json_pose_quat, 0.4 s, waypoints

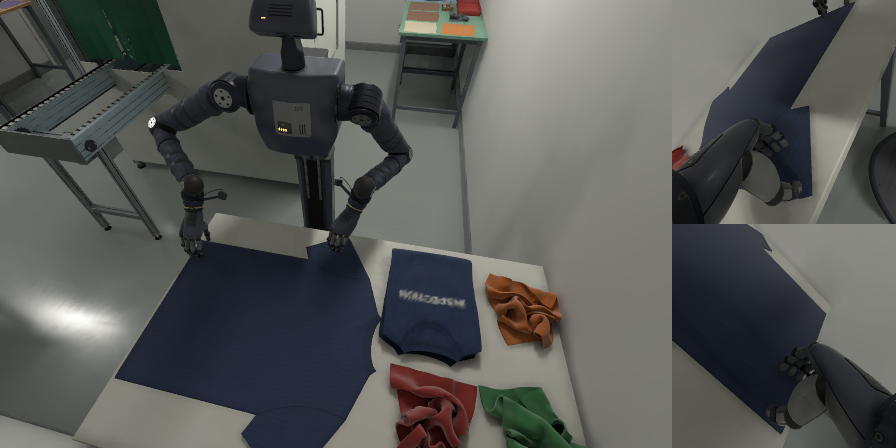R 421 -276 854, 0 0 -100, 99 15 0, 55, tips 15 12 124, 21 82 125, 4 82 125, -12 82 122, -27 85 109. L 301 192 852, 0 0 -100, -85 52 0, 54, tips 15 -12 124, 21 -81 126, 4 -81 125, -12 -82 122, -28 -84 109. Base. Camera 1014 327 1767, -65 -13 -75, -20 98 -1
{"right": {"position": [0.421, -0.276, 0.854], "rotation": [0.002, 0.653, 0.757, -0.001], "gripper": 0.055, "thumb": [0.015, 0.012, 0.124], "index": [0.021, 0.082, 0.125], "middle": [0.004, 0.082, 0.125], "ring": [-0.012, 0.082, 0.122], "little": [-0.027, 0.085, 0.109]}, "left": {"position": [0.301, 0.192, 0.852], "rotation": [0.001, 0.488, -0.873, 0.000], "gripper": 0.054, "thumb": [0.015, -0.012, 0.124], "index": [0.021, -0.081, 0.126], "middle": [0.004, -0.081, 0.125], "ring": [-0.012, -0.082, 0.122], "little": [-0.028, -0.084, 0.109]}, "base": [0.000, 0.000, 0.000]}

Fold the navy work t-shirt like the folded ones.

{"right": {"position": [0.421, -0.276, 0.839], "thumb": [0.015, 0.011, 0.124]}, "left": {"position": [0.302, 0.192, 0.837], "gripper": 0.055, "index": [0.021, -0.082, 0.126], "little": [-0.028, -0.085, 0.109]}}
